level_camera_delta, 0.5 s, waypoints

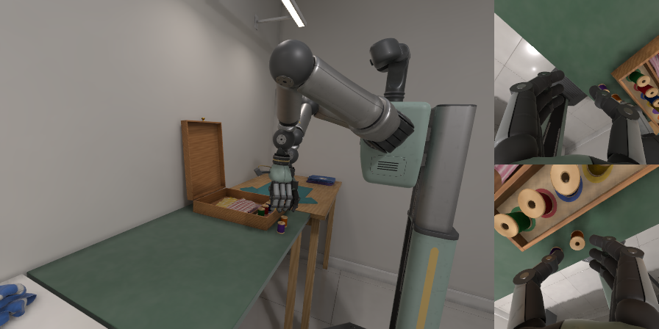R 186 350 1010, 0 100 0, 80 0 61, 40, tips 0 -30 145, 23 28 146, 0 28 146, -23 28 147. L 119 275 832, -4 100 -1, -25 0 97, 40, tips 0 29 145, 23 -27 146, 0 -28 146, -23 -28 147. Base. Camera 437, 1 16 99, 100 -5 0

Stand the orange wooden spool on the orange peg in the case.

R503550502500500500501t500500500i500500500m500500500r500500500 L500500500500500500501t500501500i500501500m500501500r500501500 B500500500
